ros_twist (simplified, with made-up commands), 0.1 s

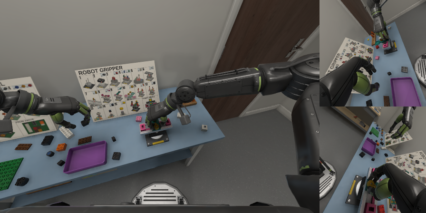R 377 14 949, 1 0 -100, -6 100 0, 15, tips 16 33 123, 24 63 125, 6 62 124, -10 41 57, -21 40 52. L 337 306 1038, 1 0 -100, -64 77 0, 31, tips 15 -24 124, 24 -70 126, 6 -70 125, -10 -40 66, -21 -39 59. Base. Head 0 49. Camera 99 1 1403, 66 0 -75, 0 -100 0

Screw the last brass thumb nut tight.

right_twist: {linear: {x: 0.010, y: 0.002, z: -0.001}, angular: {x: -0.05, y: -0.01, z: -0.93}}
right_gripper: {position: 0.000}
right_thumb: {thumb_x: 0.000, thumb_y: 0.000, thumb_z: 0.000}
right_index: {index_x: 0.000, index_y: 0.000, index_z: 0.000}
right_middle: {middle_x: 0.000, middle_y: 0.000, middle_z: 0.000}
right_ring: {ring_x: 0.000, ring_y: 0.000, ring_z: 0.000}
right_little: {little_x: 0.000, little_y: 0.000, little_z: 0.000}
left_twist: {linear: {x: 0.000, y: 0.000, z: 0.000}, angular: {x: 0.00, y: 0.00, z: 0.00}}
left_gripper: {position: 0.031}
left_thumb: {thumb_x: 0.000, thumb_y: 0.000, thumb_z: 0.000}
left_index: {index_x: 0.000, index_y: 0.000, index_z: 0.000}
left_middle: {middle_x: 0.000, middle_y: 0.000, middle_z: 0.000}
left_ring: {ring_x: 0.000, ring_y: 0.000, ring_z: 0.000}
left_little: {little_x: 0.000, little_y: 0.000, little_z: 0.000}
cmd_vel: {linear: {x: 0.000, y: 0.000}, angular: {z: 0.00}}
head: {pan: 0.00, tilt: 0.00}
